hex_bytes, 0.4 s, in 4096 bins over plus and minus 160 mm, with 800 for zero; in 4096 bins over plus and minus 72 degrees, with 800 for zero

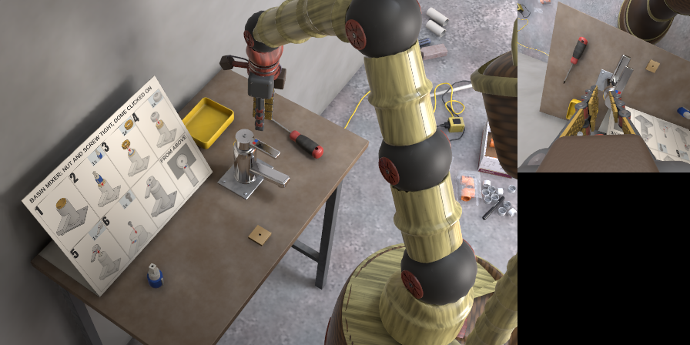R 4 1284 1078, -3 100 4, -19 3 -98, 24. Base. Camera 1493, 0 81 58, 100 0 0

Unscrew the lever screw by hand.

6F39009257E182A90FD17800800800
